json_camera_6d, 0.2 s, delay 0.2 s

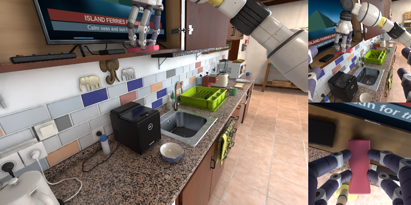R -60 -291 678, -22 85 48, 40 -38 84, 37, tips 29 -32 235, 29 31 234, -29 31 234, -29 -32 235. L -3 -227 183, 20 -31 93, 98 15 -16, 202, tips 29 117 235, 29 -117 234, -29 -117 234, -29 117 234. Camera 624, -7 -93 -37
{"right": {"position": [-0.060, -0.291, 0.678], "rotation": [-0.892, -0.372, 0.257, 0.398, -0.375, 0.837], "gripper": 0.037, "thumb": [0.029, -0.032, 0.235], "index": [0.029, 0.031, 0.234], "middle": [-0.029, 0.031, 0.234], "ring": [-0.029, -0.032, 0.235]}, "left": {"position": [-0.003, -0.227, 0.183], "rotation": [0.087, -0.939, -0.332, 0.976, 0.147, -0.160], "gripper": 0.202, "thumb": [0.029, 0.117, 0.235], "index": [0.029, -0.117, 0.234], "middle": [-0.029, -0.117, 0.234], "ring": [-0.029, 0.117, 0.234]}}

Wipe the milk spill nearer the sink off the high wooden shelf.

{"right": {"position": [-0.006, -0.319, 0.734], "rotation": [-0.860, -0.399, 0.319, 0.465, -0.353, 0.811], "gripper": 0.038, "thumb": [0.029, -0.032, 0.235], "index": [0.029, 0.032, 0.234], "middle": [-0.029, 0.028, 0.233], "ring": [-0.029, -0.028, 0.234]}, "left": {"position": [-0.003, -0.227, 0.184], "rotation": [0.087, -0.939, -0.331, 0.976, 0.147, -0.160], "gripper": 0.202, "thumb": [0.029, 0.117, 0.235], "index": [0.029, -0.117, 0.234], "middle": [-0.029, -0.117, 0.234], "ring": [-0.029, 0.117, 0.234]}}
